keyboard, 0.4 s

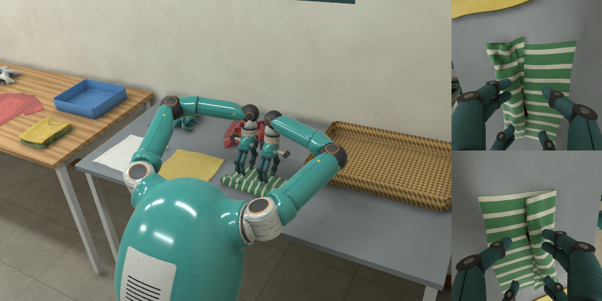R 62 1099 1412, -14 98 -17, -59 -22 -78, 48, tips 0 -33 145, 12 32 147, -12 32 147. L -23 1098 1470, -13 97 -18, 59 22 78, 50, tips 0 34 146, 12 -33 146, -12 -33 147. Base. Camera 1153, -5 56 82, 100 10 0

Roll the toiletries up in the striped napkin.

R> a5 r14 s8 i12 l9 z11 thumb 0 -5 0 index 0 3 0 middle 0 3 0 L> a5 r15 s7 i12 l9 z10 thumb 0 4 0 index 0 -4 0 middle 0 -4 0
